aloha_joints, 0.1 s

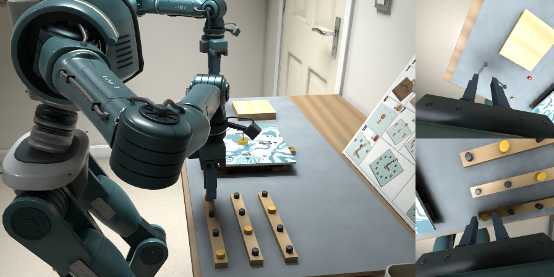R joints 71 64 -88 137 -107 86 -107, 298 -216 48, 1 0 -100, 1 -100 0, 31. L joints 88 81 -89 117 -90 90 -128, 373 371 121, 0 0 -100, 27 -96 0, 28. Torso joints 378. Base. Camera 218 -958 498, 9 91 -41, 99 -10 0
[1.540, 1.410, -1.550, 2.040, -1.579, 1.567, -2.236, 0.25, 1.231, 1.113, -1.527, 2.399, -1.871, 1.501, -1.861, 0.28, 0.378, 0.000, 0.000, 0.000]

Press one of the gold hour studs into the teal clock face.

[1.540, 1.408, -1.549, 2.039, -1.580, 1.567, -2.235, 0.25, 1.230, 1.113, -1.528, 2.398, -1.873, 1.500, -1.862, 0.28, 0.378, 0.000, 0.000, 0.000]
